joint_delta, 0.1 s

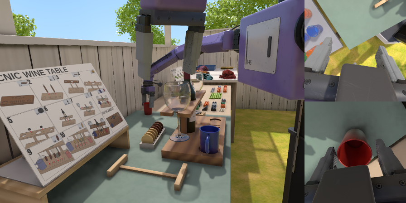R joints 93 57 41 44 -27 -70 -44, 524 -615 824, 7 5 -100, 60 -80 0, 75. L joints 112 78 91 117 -32 -118 22, 431 297 1125, 11 -19 -98, -87 -50 0, 84. Torso joints 771. Base. Camera 449 654 1153, 3 -97 -24, -100 -2 -5

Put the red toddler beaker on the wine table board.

R501500500500500499501479 B500500500
